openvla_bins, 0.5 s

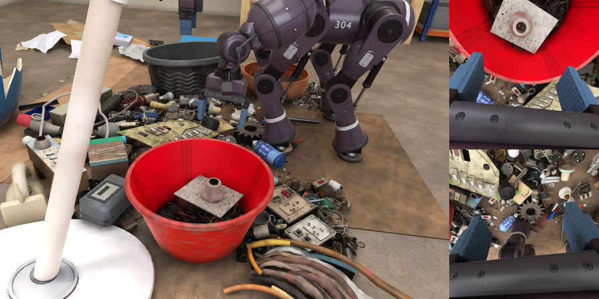R -127 -428 1227, -6 84 53, 7 -53 85, 94. L -8 -81 885, -16 92 36, -97 -21 13, 94. Camera 719, 6 -84 -53

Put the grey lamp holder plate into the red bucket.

done
